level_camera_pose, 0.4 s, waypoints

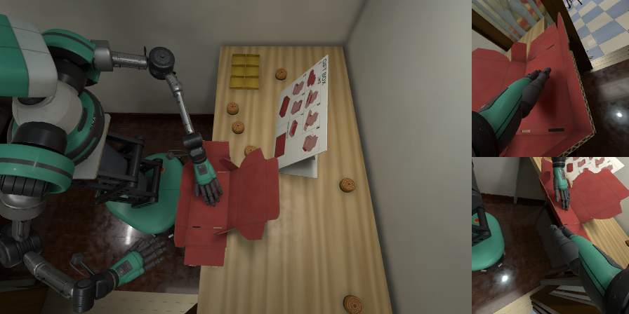R -378 916 3, -12 99 3, 76 7 65, 28, tips 55 104 75, 27 144 96, 4 150 106, -18 145 97, -40 123 85. L -160 990 313, 5 100 2, -28 0 96, 30, tips 56 -104 75, 27 -143 98, 4 -155 100, -18 -144 99, -40 -122 85. Base. Camera 1758, -3 92 40, 100 3 0
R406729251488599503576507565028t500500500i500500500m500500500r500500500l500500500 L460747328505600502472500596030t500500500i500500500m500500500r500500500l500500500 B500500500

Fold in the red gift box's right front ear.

R409743251483599504580511559029m500503496r500500499 L460750330503600508471493596015i500504504m501521519r500499499
